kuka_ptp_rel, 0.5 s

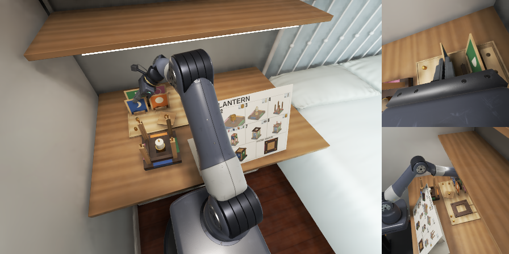R joints -8 56 56 49 70 -101, 643 236 112, 0 71 -70, 100 0 0, 3. Torso joints 388. Base. Camera 13 133 655, 58 -17 -80, -28 -96 0

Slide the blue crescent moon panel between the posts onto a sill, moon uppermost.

PTP_REL {A1 0.11, A2 -1.84, A3 -0.84, A4 -0.75, A5 2.00, A6 1.88}
GRIP(0.0)
